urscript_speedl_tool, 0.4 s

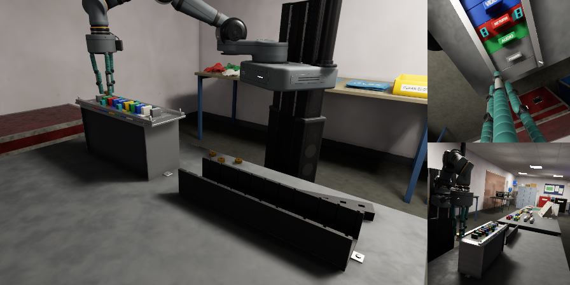R -402 197 1047, 0 100 0, -36 1 -93, 30. Base. Camera 408, 1 36 93, 100 -2 0

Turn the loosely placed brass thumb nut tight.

speedl(in_tool([-0.001, 0.000, -0.003, 0.00, 0.00, 0.10]), a=5)
rq_move(254)
set_base([0.000, 0.000, 0.000])
